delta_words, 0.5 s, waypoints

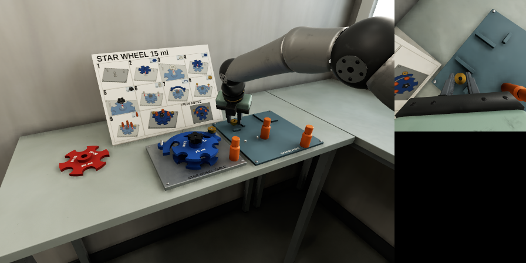R 136 393 741, 15 91 39, 93 0 -36, 27. Base. Camera 422, 0 51 86, 100 0 0

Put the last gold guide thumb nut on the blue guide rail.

R left 63 up 55 near 44 ccw 5 close 27 B500500500
